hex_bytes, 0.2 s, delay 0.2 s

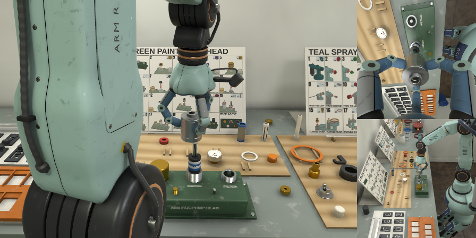R 27 314 582, 0 100 1, -63 0 -78, 41, tips 0 -31 133, 24 14 132, -24 14 132. Base. Camera 501, 0 45 89, 100 0 0

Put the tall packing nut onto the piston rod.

80A800804800800800D02800800800800800800800800800800800800
